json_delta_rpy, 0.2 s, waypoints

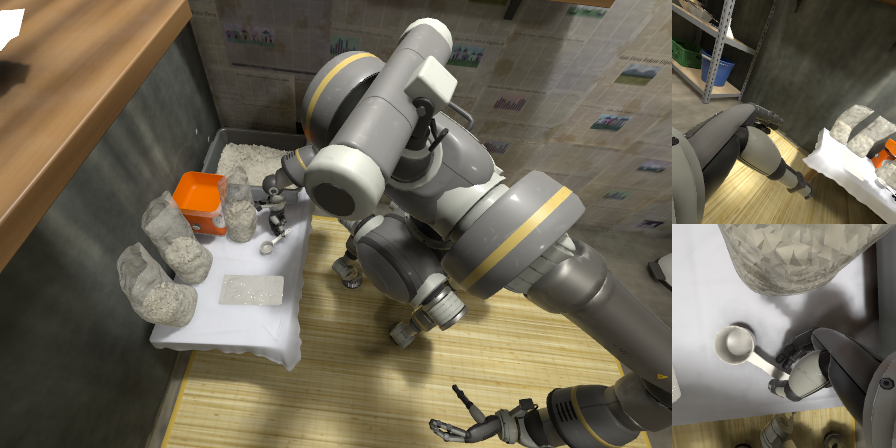R 369 -366 28, 10 77 -63, 7 -63 -77, 22, tips 13 22 104, 20 57 105, 6 57 105, -8 34 56, -17 32 50. L 373 348 203, 13 -93 -33, -99 -12 -6, 81, tips 13 10 103, 18 -89 104, 3 -89 105, -11 -90 102, -24 -88 86. Camera 642 179 1030, -39 -38 -84, -77 63 7

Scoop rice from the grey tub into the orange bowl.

{"right": {"position": {"x": -0.1, "y": 0.0, "z": -0.1}, "grip": 0.28, "thumb": {"thumb_x": 0.0, "thumb_y": -1.0, "thumb_z": 0.0}, "index": {"index_x": 0.3, "index_y": -0.6, "index_z": 0.6}, "middle": {"middle_x": 0.0, "middle_y": -0.4, "middle_z": 0.1}, "ring": {"ring_x": 0.0, "ring_y": 0.1, "ring_z": 0.0}, "little": {"little_x": 0.2, "little_y": -0.1, "little_z": 0.0}}, "left": {"position": {"x": 0.0, "y": -0.1, "z": 0.0}, "rotation": {"roll": 0.1, "pitch": 0.1, "yaw": 0.0}}}
